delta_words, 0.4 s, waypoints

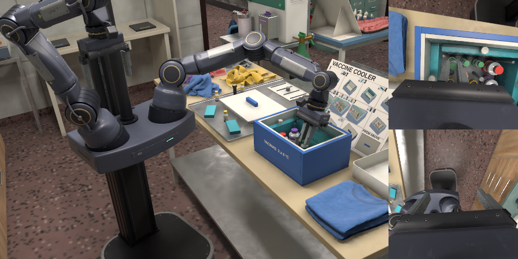R -276 379 1039, 0 100 0, -77 0 -63, 110. L 326 751 1225, -31 94 -15, -45 0 89, 15. Base. Camera 883, -5 48 88, 100 10 0

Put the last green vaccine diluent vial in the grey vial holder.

R right 0 tipaway 0 L down 21 tipaway 0 close 15 B500500500
